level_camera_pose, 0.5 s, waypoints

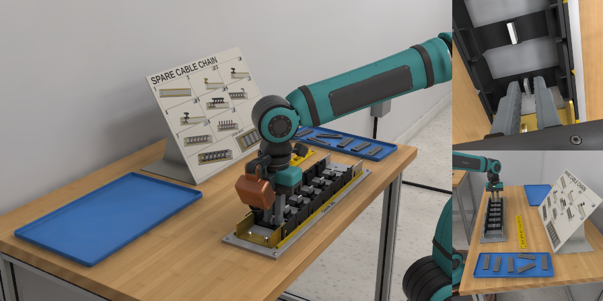R 92 621 1162, 0 100 0, 83 0 -56, 16. Camera 1504, -1 37 93, 100 2 0
R523655541500600500583500444016

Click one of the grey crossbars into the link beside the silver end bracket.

R526646546500600500583500444016
